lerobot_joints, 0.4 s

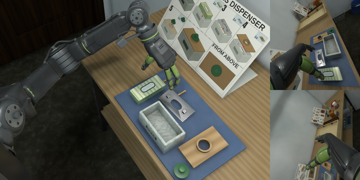R joints 101 33 -65 130 -136 87 -3, 456 2 1228, 55 83 -4, 78 -53 -34, 96, tips 15 -12 123, 21 106 124, 4 106 125, -13 107 122, -28 104 102. L joints 24 63 13 87 84 -97 -34, 430 488 940, -3 -4 -100, -82 57 0, 96, tips 15 12 123, 23 -106 124, 6 -106 125, -10 -40 67, -21 -39 60. Torso joints 344. Base. Camera 391 -97 1741, -4 55 -83, 100 6 0
{"right_j1.pos": 101.3, "right_j2.pos": 33.5, "right_j3.pos": -64.7, "right_j4.pos": 130.2, "right_j5.pos": -136.3, "right_j6.pos": 86.8, "right_j7.pos": -3.4, "right_grip.pos": 100, "right_thumb_x.pos": 14.9, "right_thumb_y.pos": -12.1, "right_thumb_z.pos": 123.1, "right_index_x.pos": 21.1, "right_index_y.pos": 105.7, "right_index_z.pos": 124.2, "right_middle_x.pos": 3.9, "right_middle_y.pos": 106.3, "right_middle_z.pos": 125.3, "right_ring_x.pos": -12.6, "right_ring_y.pos": 106.7, "right_ring_z.pos": 121.6, "right_little_x.pos": -28.1, "right_little_y.pos": 104.4, "right_little_z.pos": 102.2, "left_j1.pos": 24.2, "left_j2.pos": 62.6, "left_j3.pos": 13.3, "left_j4.pos": 86.9, "left_j5.pos": 84.0, "left_j6.pos": -97.1, "left_j7.pos": -34.5, "left_grip.pos": 100, "left_thumb_x.pos": 15.1, "left_thumb_y.pos": 12.3, "left_thumb_z.pos": 123.0, "left_index_x.pos": 23.3, "left_index_y.pos": -105.5, "left_index_z.pos": 124.3, "left_middle_x.pos": 5.9, "left_middle_y.pos": -106.2, "left_middle_z.pos": 125.3, "left_ring_x.pos": -10.0, "left_ring_y.pos": -40.2, "left_ring_z.pos": 66.5, "left_little_x.pos": -21.0, "left_little_y.pos": -38.7, "left_little_z.pos": 60.0, "t1.pos": 343.5, "forward.pos": 0.0, "left.pos": 0.0, "turn_left.pos": 0.0}

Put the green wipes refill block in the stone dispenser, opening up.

{"right_j1.pos": 101.2, "right_j2.pos": 33.5, "right_j3.pos": -64.8, "right_j4.pos": 130.4, "right_j5.pos": -136.6, "right_j6.pos": 86.7, "right_j7.pos": -3.3, "right_grip.pos": 100, "right_thumb_x.pos": 14.9, "right_thumb_y.pos": -12.0, "right_thumb_z.pos": 123.1, "right_index_x.pos": 21.1, "right_index_y.pos": 105.6, "right_index_z.pos": 124.3, "right_middle_x.pos": 3.9, "right_middle_y.pos": 106.3, "right_middle_z.pos": 125.3, "right_ring_x.pos": -12.6, "right_ring_y.pos": 106.7, "right_ring_z.pos": 121.6, "right_little_x.pos": -28.1, "right_little_y.pos": 104.3, "right_little_z.pos": 102.2, "left_j1.pos": 19.9, "left_j2.pos": 64.5, "left_j3.pos": 13.9, "left_j4.pos": 79.2, "left_j5.pos": 89.3, "left_j6.pos": -98.3, "left_j7.pos": -53.5, "left_grip.pos": 100, "left_thumb_x.pos": 15.0, "left_thumb_y.pos": 11.9, "left_thumb_z.pos": 123.1, "left_index_x.pos": 23.1, "left_index_y.pos": -105.6, "left_index_z.pos": 124.2, "left_middle_x.pos": 6.0, "left_middle_y.pos": -106.2, "left_middle_z.pos": 125.3, "left_ring_x.pos": -10.1, "left_ring_y.pos": -40.4, "left_ring_z.pos": 66.4, "left_little_x.pos": -20.7, "left_little_y.pos": -38.6, "left_little_z.pos": 60.1, "t1.pos": 344.9, "forward.pos": 0.1, "left.pos": 0.0, "turn_left.pos": 0.0}
